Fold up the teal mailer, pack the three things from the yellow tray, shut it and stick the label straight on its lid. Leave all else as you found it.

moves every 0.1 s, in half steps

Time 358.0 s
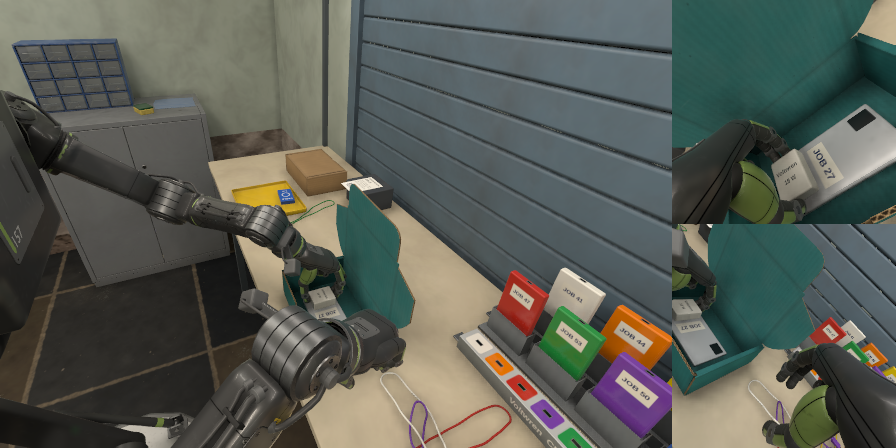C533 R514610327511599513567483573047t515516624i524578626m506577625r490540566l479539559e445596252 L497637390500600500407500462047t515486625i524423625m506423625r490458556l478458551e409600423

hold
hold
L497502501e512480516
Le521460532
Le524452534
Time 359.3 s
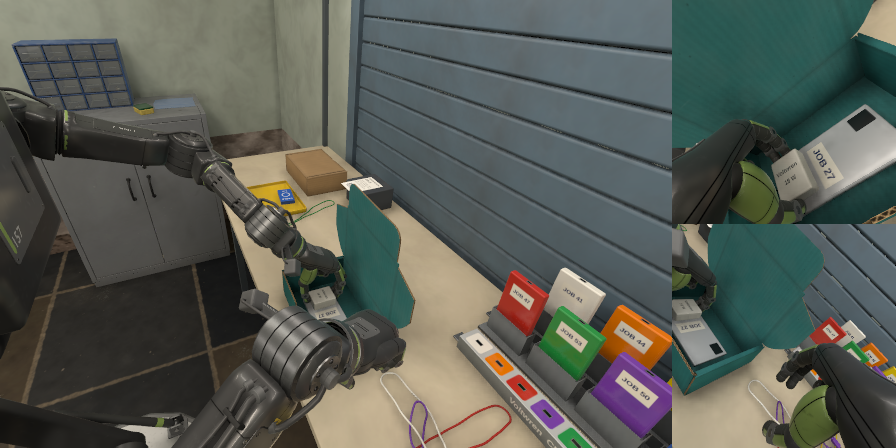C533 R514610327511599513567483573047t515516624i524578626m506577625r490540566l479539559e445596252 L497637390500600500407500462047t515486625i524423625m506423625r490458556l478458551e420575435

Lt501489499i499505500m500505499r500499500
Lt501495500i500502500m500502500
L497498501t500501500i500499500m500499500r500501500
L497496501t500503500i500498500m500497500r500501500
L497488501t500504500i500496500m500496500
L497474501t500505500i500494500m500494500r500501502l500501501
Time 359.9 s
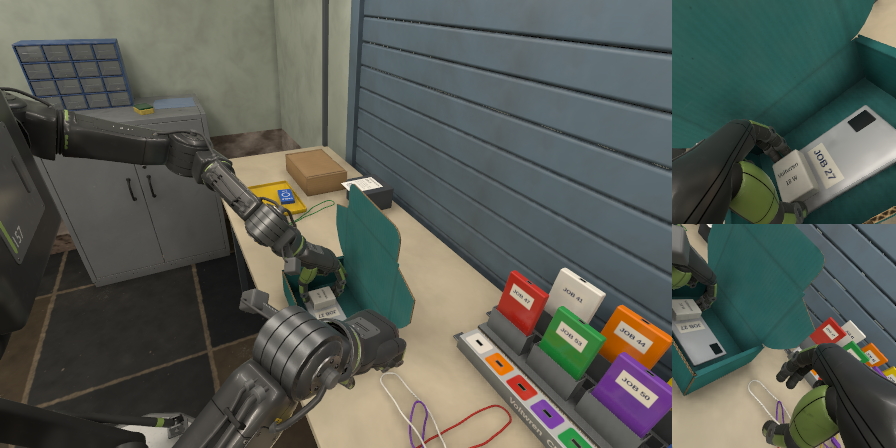C533 R514610327511599513567483573047t515516624i524578626m506577625r490540566l479539559e445596252 L497636390499600500407500462055t515490625i524420625m506420625r490458556l478458551e420575436

L497450501t500502500r500501506l501502505
L497430501500498500500l500501504
L495422509500494500500l501502503
L488422521500488500500t500506500i500494500m500494500r500500502l500501504e502460517
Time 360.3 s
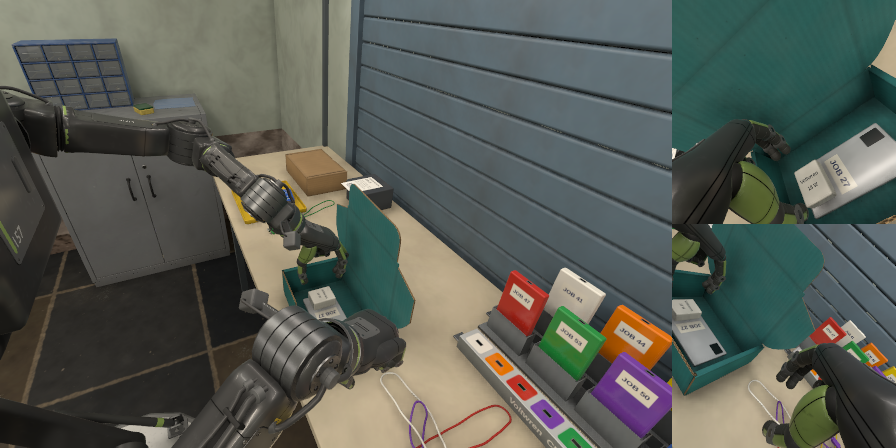C533 R514610327511599513567483573047t515516624i524578626m506577625r490540566l479539559e445596252 L496622391500600500409500459061t515491625i524416625m506416625r490459562l479461555e420569438

L472444551500472500500t500517500i500482500m500482500r500500502e491468529
L457470581500456500500t500518499i500482500m500481500r500500502l500499503
L447488599499446502500r500500502l501500502
L443494606500442500500i500497499r500500502
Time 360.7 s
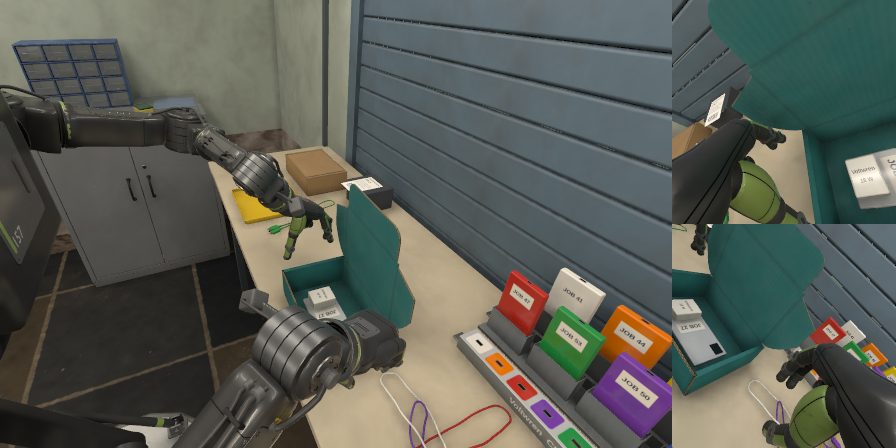C533 R514610327511599513567483573047t515516624i524578626m506577625r490540566l479539559e445596252 L487615409500600500427500431096t515510624i524397625m507396625r490459565l479461559e415566446

L441498609502442501500e461502542
L446498610502444501500e459498541
L454500612502450501500i500497499e458498538
L462504614502458501500e457500536
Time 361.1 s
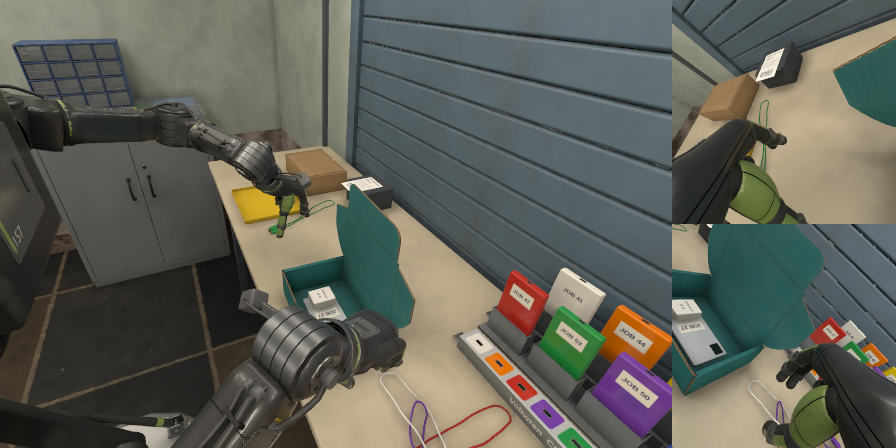C533 R514610327511599513567483573047t515516624i524578626m506577625r490540566l479539559e445596252 L477616433500600501460500409096t515510624i524399626m507396625r490459566l479461560e406566456

L469506618500464500500e455498535
L472508620500468500500e457496531
L475508619500470500500e463496525
L474508616502470501500e469498519
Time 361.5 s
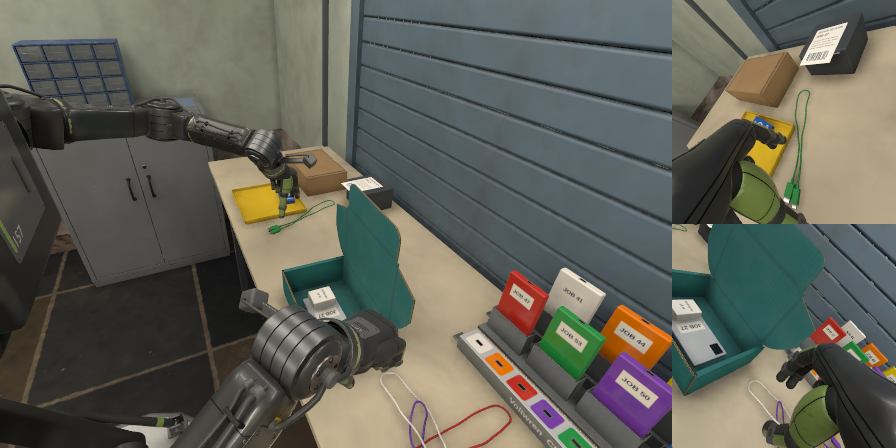C533 R514610327511599513567483573047t515516624i524578626m506577625r490540566l479539559e445596252 L472618459500600500483500401096t515510624i524398626m507396625r490459566l479461560e396565463

L475508619502470501500e473498515
L476508617500470500500e480496512
L475508619501468498500e486496508
L474506616503470499500e498496503
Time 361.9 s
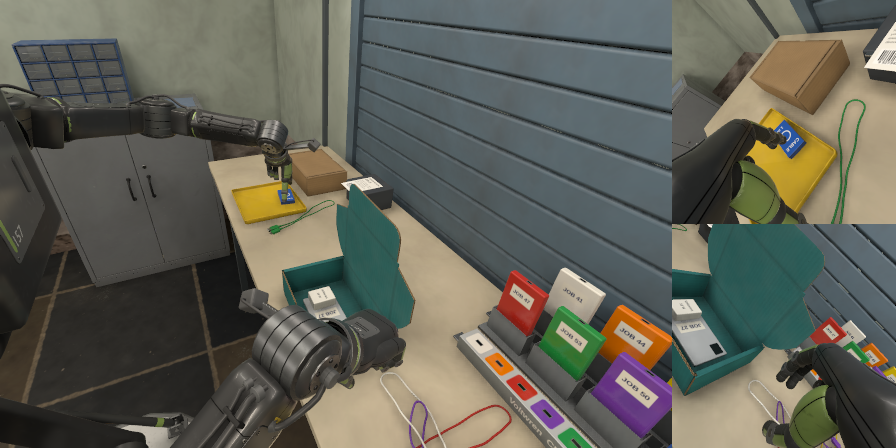C533 R514610327511599513567483573047t515516624i524578626m506577625r490540566l479539559e445596252 L467620485499600500507500400096t515510624i524398626m507396625r490459566l479461560e391564466

L474506616503470499500
L476506613503470499500
L480506590503476499500
L487502561501484498500
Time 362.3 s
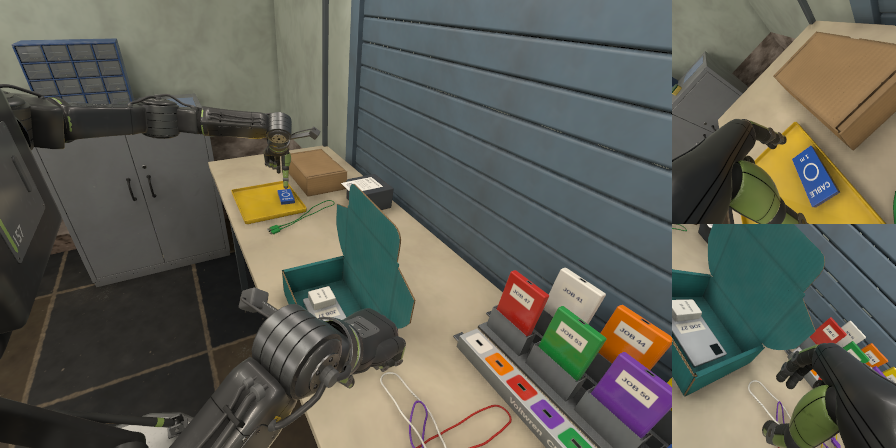C533 R514610327511599513567483573047t515516624i524578626m506577625r490540566l479539559e445596252 L462622507499600500526500404096t515510624i524398626m507396625r490459566l479461560e393564465

L492500530
L496498507502498501500
hold
hold
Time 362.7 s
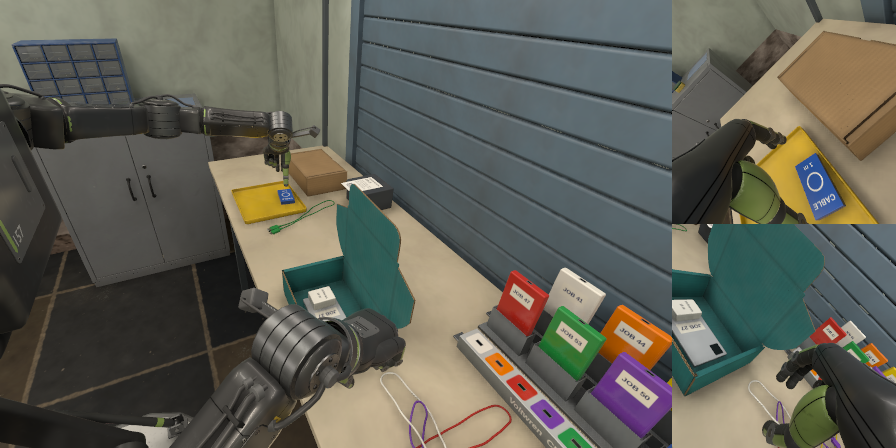C533 R514610327511599513567483573047t515516624i524578626m506577625r490540566l479539559e445596252 L462622510499600500528501404096t515510624i524398626m507396625r490459566l479461560e395564464

hold
hold
hold
L499498497
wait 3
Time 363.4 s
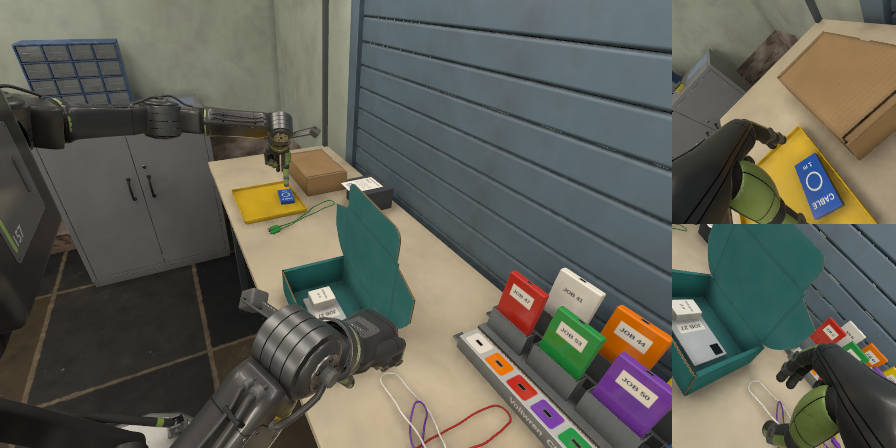C533 R514610327511599513567483573047t515516624i524578626m506577625r490540566l479539559e445596252 L462622509499600500528501404096t515510624i524398626m507396625r490459566l479461560e395564464

L497512501
L499528502
L499546502
L499554502
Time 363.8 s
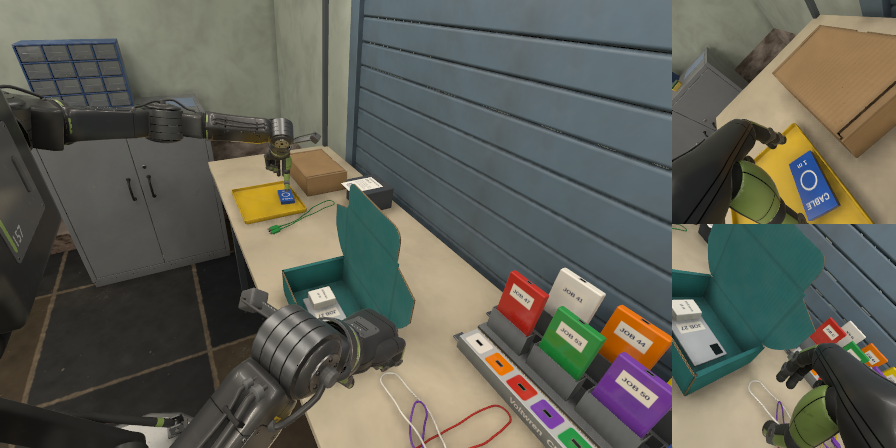C533 R514610327511599513567483573047t515516624i524578626m506577625r490540566l479539559e445596252 L462628510499600500528501404096t515510624i524398626m507396625r490459566l479461560e396567462

L499550502
L499536502
L498528499
L496520500
